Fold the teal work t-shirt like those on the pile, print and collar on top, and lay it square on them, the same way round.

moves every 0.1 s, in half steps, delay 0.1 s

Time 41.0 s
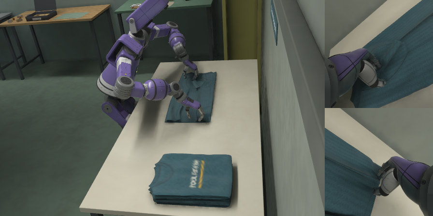C530 R512757666500600500598500478041t515519624i521574625m504575625r487575622e425684637 L513755794475597506406474521040t515481624i521425625m504426625r488425622e489687871

R481500507501500507500 L483500503502500510500
R480500504501500507500 L485500504503500508500
R480500504503500508500 L485502504503500508500
R480500504502500510500 L482502505502500510500
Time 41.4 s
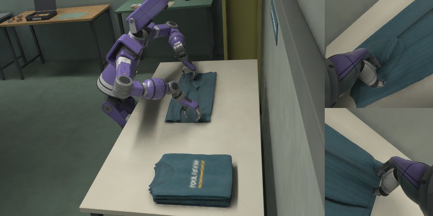C530 R508757667495600501597505478041t515519624i521574625m504575625r487575622e423683637 L509755795469595507407469520040t515481624i521425625m504426625r488425622e489687871

R482500505501500507500 L482500505502500510500
R482500505501500507500 L485500504502500510500
R481500507501500507500 L485500504503500508500
R482498505501500507500 L485500504501500507500
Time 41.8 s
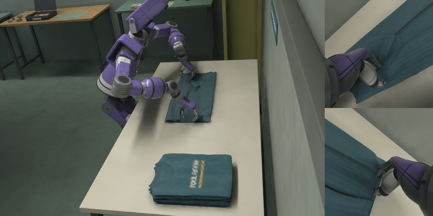C530 R504757668489599502597511478041t515519624i521574625m504575625r487575622e422682637 L506755796463592508410462520040t515481624i521425625m504426625r488425622e488686871

hold
R496500500501500503500 L497500501501500503500
hold
hold
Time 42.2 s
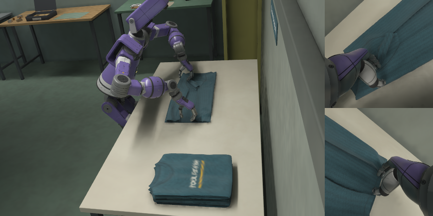C530 R501757669486599503597514478041t515519624i521574625m504575625r487575622e422681637 L504755797460591509411459519040t515481624i521425625m504426625r488425622e488686871

R500488500500500496500 L505486498
R500474500497500492500 L514474493499500497500e510484498
R500466500496500489500 L524468487498500495500
R503462499499500488500 L533468480498500495500
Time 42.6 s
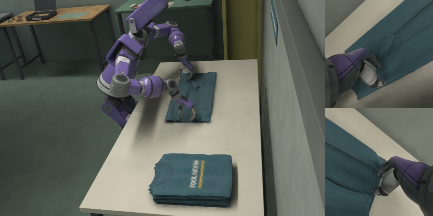C530 R502754668490599502597510478041t515519624i521574625m504575625r487575622e420679637 L506752796462592509410461520040t515481624i521425625m504426625r488425622e490684870

R509456500498500486500 L541472473498500495500
R513452500496500485500 L548476467498500495500
R517452501496500485500 L552482464499500493500
R522456501497500483500 L553488463499500493500
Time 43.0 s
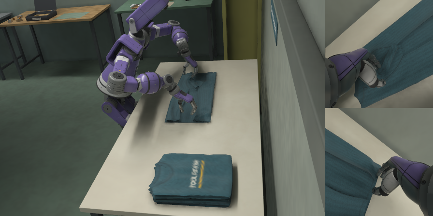C530 R504744668500600499598500478041t515519624i521574625m504575625r487575622e417676637 L515746790465593507409464520040t515481624i521425625m504426625r488425622e496684865

R527456499497500483500 L552496458499500493500
R529456498497500483500 L553502456499500493500
R531460499499500484500 L549510456499500493500
R532464502498500486500 L543518458499500493500e530510459
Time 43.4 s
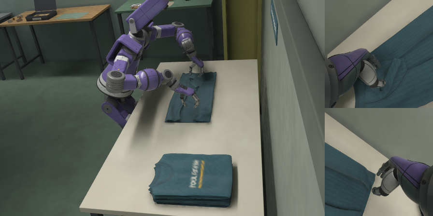C530 R510735668512599497597488478041t515519624i521574625m504575625r487575622e417675637 L526746781469595507407469520040t515481624i521425625m504426625r488425622e504687857

R531468499496500485500 L534526461499500493500
R529472498495500487500 L522532466498500495500
R527476499497500488500 L510534474498500495500
R522480501498500490500 L500532480
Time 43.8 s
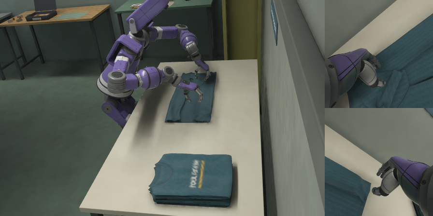C530 R517729668522597495595478479041t515519624i521574625m504575625r487575622e419676637 L533751774473596506406472520040t515481624i521425625m504426625r488425622e508690850

R513488501 L488520483499500497500
L478508485
L473500487
L473500487
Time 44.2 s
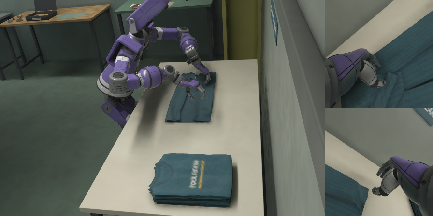C530 R519727668525597494594474479041t515519624i521574625m504575625r487575622e420677637 L530755770475597506406474521040t515481624i521425625m504426625r488425622e508693847

L473500487
L473502487
L473500487
L471500487
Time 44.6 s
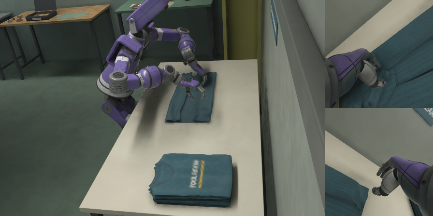C530 R519727668525597494594474479041t515519624i521574625m504575625r487575622e420677637 L523755767475597506406474521040t515481624i521425625m504426625r488425622e509694845

L473500487e506500487
L473500487
L473500487
L473502487
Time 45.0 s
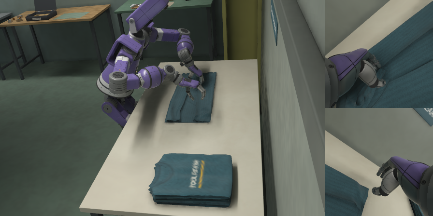C530 R519727668525597494594474479041t515519624i521574625m504575625r487575622e420676637 L518755765475597506406474521040t515481624i521425625m504426625r488425622e510695843

L473500487
L473500487
L473500487
L473500487
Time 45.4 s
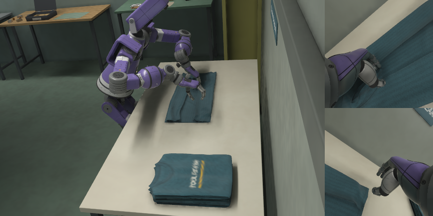C530 R519727668525597494594474479041t515519624i521574625m504575625r487575622e420676637 L513755762475597506406474521040t515481624i521425625m504426625r488425622e511697840

L473500487
L473500487
L473500487
L473500487500502500500
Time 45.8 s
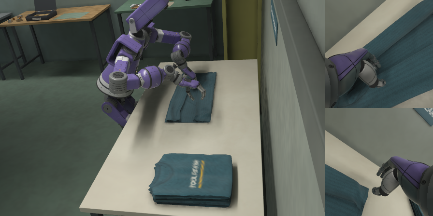C530 R519727668525597494594474479041t515519624i521574625m504575625r487575622e420676637 L507755760475597505406474521040t515481624i521425625m504426625r488425622e511700836

L474498484499508497500
L477492478498514495500e510498478
L482484472497520492500
L483476466495526491500
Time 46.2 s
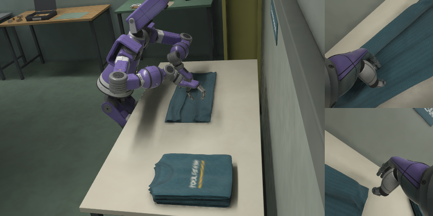C530 R519727668525597494594474479041t515519624i521574625m504575625r487575622e420676637 L502754756478597506407477527040t515481624i521425625m504426625r488425622e513700831

L487472461493528490500
L490470460494528489500
L494470460496528489500
L496470461496528489500
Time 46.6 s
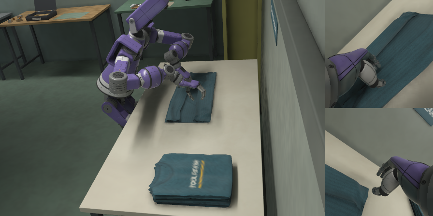C530 R519727668525597494594474479041t515519624i521574625m504575625r487575622e420676637 L500748748486599506413485546040t515481624i521425625m504426625r488425622e515698825

L498474466495524491500
L498480475496520494500e510480487
L500488487
L500496496498504499500
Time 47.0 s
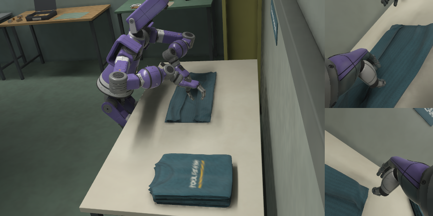C530 R519727668525597494594474479041t515519624i521574625m504575625r487575622e420677637 L500743742493600506420491560040t515481624i521425625m504426625r488425622e517694822

hold
hold
hold
hold
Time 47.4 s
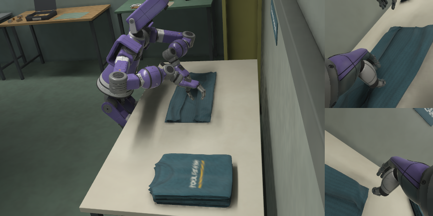C530 R519727668525597494594474479041t515519624i521574625m504575625r487575622e420677637 L500743741493600505421492561040t515481624i521425625m504426625r488425622e517694822

B498498500
B495493500
B491485500
B487477500
B484471500
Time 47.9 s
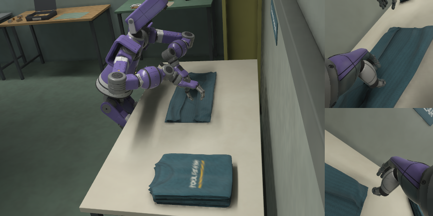C530 R516727665525597494594474479041t515519624i521574625m504575625r487575622e415677632 L497743738493600505421492560040t515481624i521425625m504426625r488425622e513694818

L499500497 B482468500
B481467500
B481469500
B483472500
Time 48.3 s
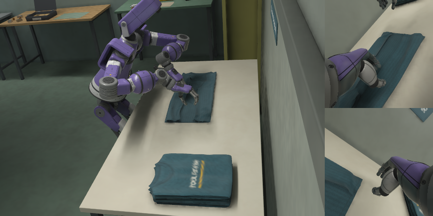C530 R506727653525597494594474479041t515519624i521574625m504575625r487575622e405677620 L486743726493600505421491560040t515481624i521425625m504426625r488425622e503694806

B487477500
B492484500
B496493500
hold
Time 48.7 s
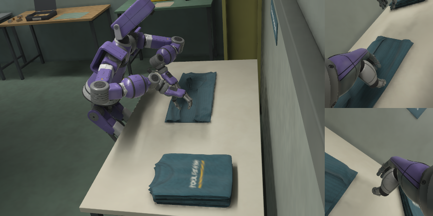C530 R499727645525597494594474479041t515519624i521574625m504575625r487575622e399677614 L479743719493600505421492560040t515481624i521425625m504426625r488425622e497694800

hold
hold
hold
hold
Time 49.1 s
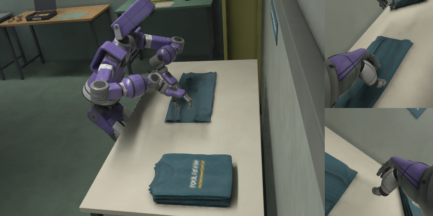C530 R499727646525597494594474479041t515519624i521574625m504575625r487575622e400677615 L480743719493600505421492560040t515481624i521425625m504426625r488425622e497694800

R500500500
hold
hold
L512498512502498501500
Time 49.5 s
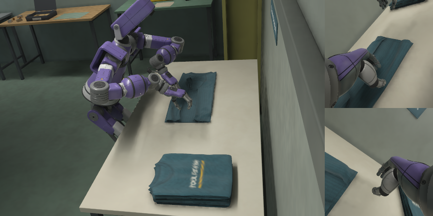C530 R499727646525597494594474479041t515519624i521574625m504575625r487575622e399677614 L480743719493600505421492560040t515481624i521425625m504426625r488425622e497694800

L525496527501494503500
L534494540501492503500
L538494546501492503500
L541494550502492505500
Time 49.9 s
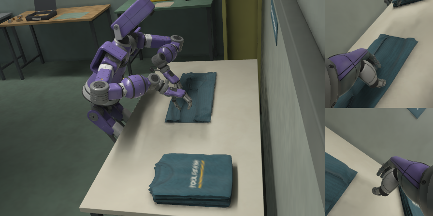C530 R499727646525597494594474479041t515519624i521574625m504575625r487575622e399676614 L485742725491599506419490557040t515481624i521425625m504426625r488425622e495692810

L543496555502490505500e481476564
L546496559502490505500
L548496564502490505500
L549496567502488505500
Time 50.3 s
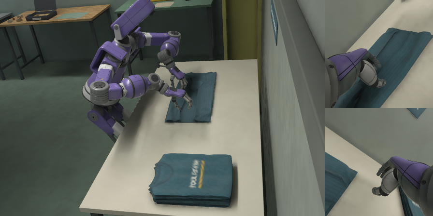C530 R499727646525597494594474479041t515519624i521574625m504575625r487575622e399677614 L494741737487599506415486551040t515481624i521425625m504426625r488425622e491688824

L551496570504488506500
L552498573504488506500
L551500575505488504500e463476556
L549502575503486503500e463478547
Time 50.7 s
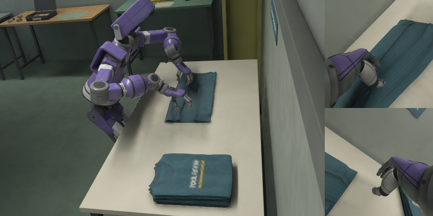C530 R499727646525597494594474479041t515519624i521574625m504575625r487575622e399677614 L504741752482598507412481544040t515481624i521425625m504426625r488425622e483683836

L547502575502488505500e463484542
L547506575504488506500e464488539
L544508576504488506500e467490533
L542510572502488505500e473488525
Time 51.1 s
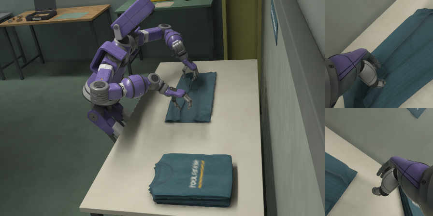C530 R499727646525597494594474479041t515519624i521574625m504575625r487575622e399676615 L514741767478597507409477535040t515481624i521425625m504426625r488425622e476680844

L538514570502488505500
L536518565503490503500
L531522561503490503500
L526530554503490503500
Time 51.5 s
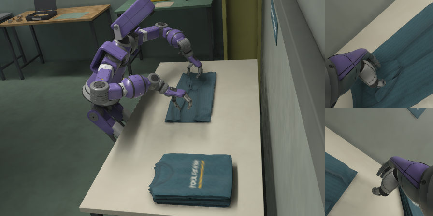C530 R499727646525597494594474479041t515519624i521574625m504575625r487575622e399677614 L522745782474596507408473528040t515481624i521425625m504426625r488425622e471679849

L519534544503492503500
L512540532503492503500
L503538517501494503500
L490526508
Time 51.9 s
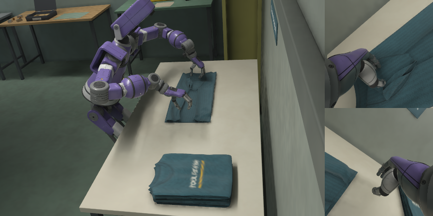C530 R499727646525597494594474479041t515519624i521574625m504575625r487575622e399677614 L525752790470595506407470521040t515481624i521425625m504426625r488425622e470681849

L479510502502502501500
L474500499
L472500498500504500500
L473500501500504500500
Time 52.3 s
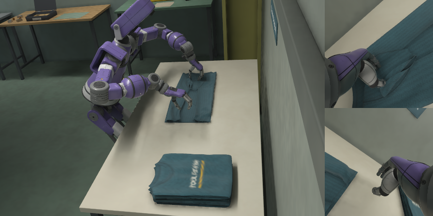C530 R499727646525597494594474479041t515519624i521574625m504575625r487575622e399677614 L521754790470595507408469522040t515481624i521425625m504426625r488425622e467681851

L473502501
L473502501501504503500
L471502500
L471500500499504502500
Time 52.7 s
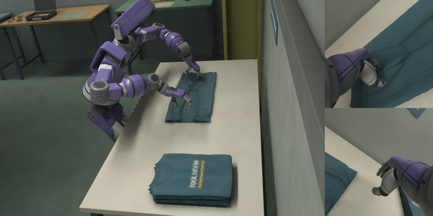C530 R499727646525597494594474479041t515519624i521574625m504575625r487575622e399677614 L515754791469595509408468524040t515481624i521425625m504426625r488425622e465681853

L474500499
L473500501500504500500
L473502501502504501500
L471502500501504503500
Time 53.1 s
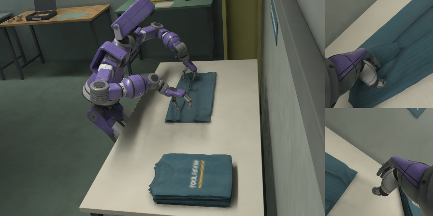C530 R499727646525597494594474479041t515519624i521574625m504575625r487575622e399677614 L509754791470595509409468527040t515481624i521425625m504426625r488425622e462680854

L473502501
L473500501499504502500
L473500501
L474500499500504500500
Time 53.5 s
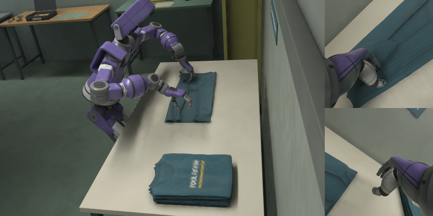C530 R499727646525597494594474479041t515519624i521574625m504575625r487575622e399677614 L504755791469594510410467529040t515481624i521425625m504426625r488425622e459680856

L472502498502504501500
L471502500501504503500
L473502501
L473500501499502502500
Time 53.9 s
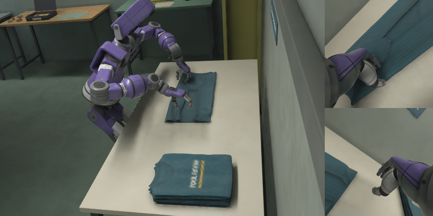C530 R499727646525597494594474479041t515519624i521574625m504575625r487575622e399677614 L498755791468594511411466531040t515481624i521425625m504426625r488425622e457679857

L474498499500504500500
L479490493500510500500
L487482485500516500500
L497476474500520500500
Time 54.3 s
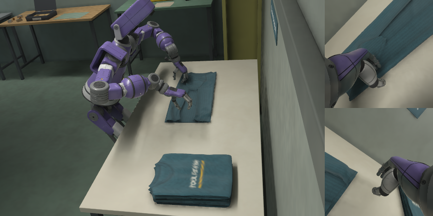C530 R499727646525597494594474479041t515519624i521574625m504575625r487575622e399677614 L493754790469594513413466536040t515481624i521425625m504426625r488425622e455678858

L501476465498524499500
L505476456498528499500e534500483
L507478451498530499500
L510478450498530499500
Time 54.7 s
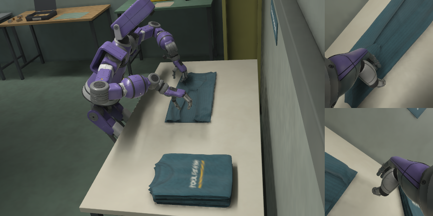C530 R499727646525597494594474479041t515519624i521574625m504575625r487575622e399677614 L494749782472594517420467551040t515481624i521425625m504426625r488425622e462679855

L511480448498530499500
L514482447499530497500
L514484447499532497500
L514486451500530500500
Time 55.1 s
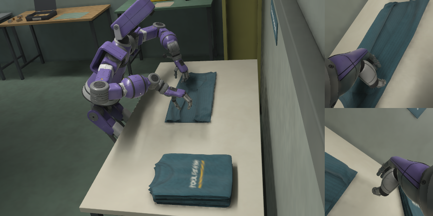C530 R499727646525597494594474479041t515519624i521574625m504575625r487575622e399677614 L496745772478595522433469567040t515481624i521425625m504426625r488425622e471680848

L513486458500526500500
L511488463498522499500
L510492469498518499500
L506496483
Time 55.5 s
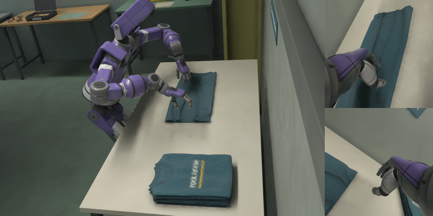C530 R499727646525597494594474479041t515519624i521574625m504575625r487575622e399677614 L499742763482595526447469579040t515481624i521425625m504426625r488425622e478681842

L501498494500504500500
L500500500
hold
hold
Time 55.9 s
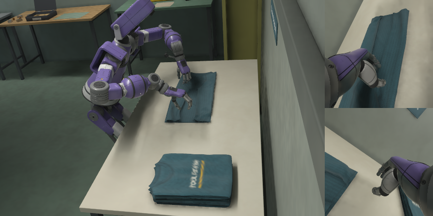C530 R499727646525597494594474479041t515519624i521574625m504575625r487575622e399677614 L499742762483595526449469580040t515481624i521425625m504426625r488425622e478681842

R501500503502500501500
R500502504504500502500
R501506512510500502500
R502510519514500502500
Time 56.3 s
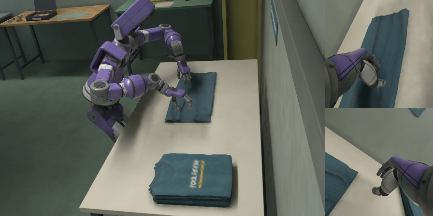C530 R499727647524597497595476478041t515519624i521574625m504575625r487575622e400677614 L499742762483595526449469580040t515481624i521425625m504426625r488425622e478681842

R502512523520500505500
R504512530525500507500
R505512537532502508500
R506510545538502509500
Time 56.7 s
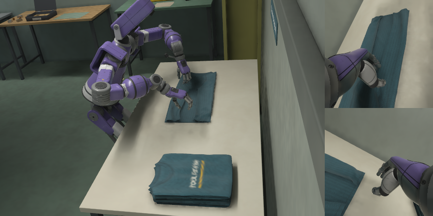C530 R500730654520597515595484474041t515519624i521574625m504575625r487575622e402678615 L499742762483595526449469580040t515481624i521425625m504426625r488425622e478681842

R506508549541502510500
R508504554546504510500
R510500560550506510500
R513494563556508513500e523508502
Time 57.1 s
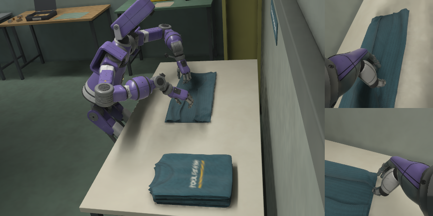C530 R501730667514588544595501469041t515519624i521574625m504575625r487575622e405681615 L499742762483595526449469580040t515481624i521425625m504426625r488425622e478681842

R516484565559510514500
R521474565564510514500
R523466564568512514500
R530456558572516516500e529512505
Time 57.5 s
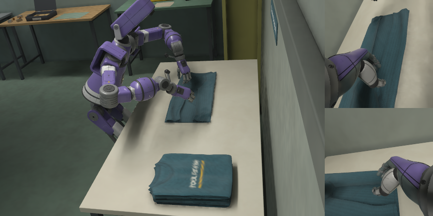C530 R505725681511561578591525468041t515519624i521574625m504575625r487575622e411684616 L499742762483595526449469580040t515481624i521425625m504426625r488425622e478681842

R537448553575518519500e532512506
R544442543577522520500e532510506
R551438532578524523500e533514509
R559436521579526524500e535516510
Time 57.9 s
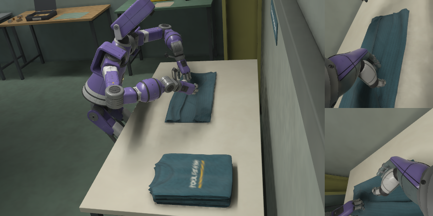C530 R514711691518514597581554477041t515519624i521574625m504575625r487575622e418687617 L499742762483595526449469580040t515481624i521425625m504426625r488425622e478681842

R566436506580530526500e534516511
R571442493583532530500e536514512
R577448481582534532500e536510512
R580460469581536535500e537512515
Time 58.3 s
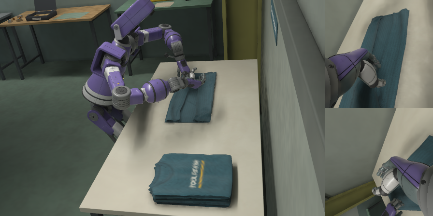C530 R530697690541465584565576500041t515519624i521574625m504575625r487575622e426689620 L499742762483595526449469580040t515481624i521425625m504426625r488425622e478681842

R580474460580538537500e536514517
R579492453578538541500e536510517
R578508450576538544500
R573524452576538546500
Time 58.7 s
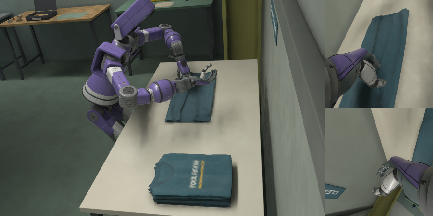C530 R548693679573445541545583532041t515519624i521574625m504575625r487575622e434692623 L499742762483595526449469580040t515481624i521425625m504426625r488425622e478681842

R562540465573534547500e541508521
R554552488573530552500e543512526
R543558522571524555500e547508531
R531562552571518557500e551504532
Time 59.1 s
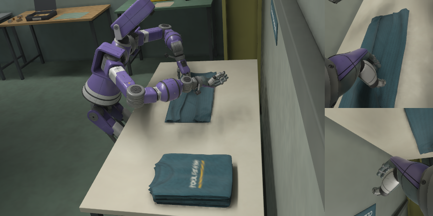C530 R560704675594466498527570566041t515519624i521574625m504575625r487575622e443694629 L499742762483595526449469580040t515481624i521425625m504426625r488425622e478681842

R520566558563516558500e547502533
R512568536558522560500e541500530
R505564498548530562500e530494521
R494570460540538565500e519494511
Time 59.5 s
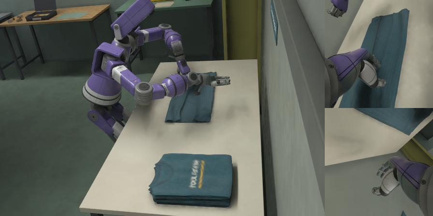C530 R564720681596512477515546587041t515519624i521574625m504575625r487575622e451694635 L499742762483595526449469580040t515481624i521425625m504426625r488425622e478681842

R480566433535542567500e509492504
R465560429531540567500e504492502
R453552439530536564500e503492499
R443544456532530563500e501494498
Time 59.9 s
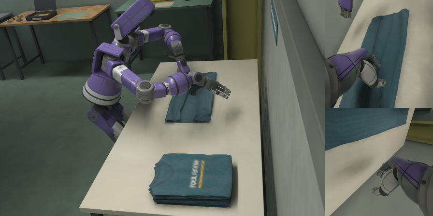C530 R556734666569561461522534592041t515519624i521574625m504575625r487575622e452693635 L499742762483595526449469580040t515481624i521425625m504426625r488425622e478681842

R440530472532524559500
R440516483532518555500
R442508493531514547500
R443498500531510543500
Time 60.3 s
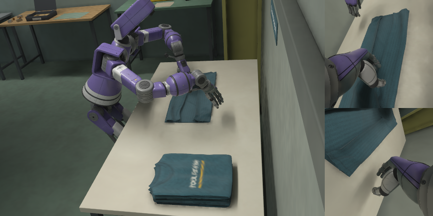C530 R542740663535589472524521595041t515519624i521574625m504575625r487575622e452691634 L499742762483595526449469580040t515481624i521425625m504426625r488425622e478681842

R447492504529506538500
R455486508524502533500
R461484508522502528500
R468482507520500523500
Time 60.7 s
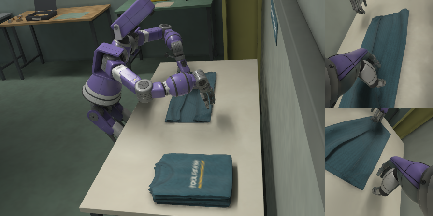C530 R531738665512599488523509597041t515519624i521574625m504575625r487575622e452691634 L499742762483595526449469580040t515481624i521425625m504426625r488425622e478681842

R473484505518500519500
R479486503513498515500
R485490504508498510500
R492494503506500505500
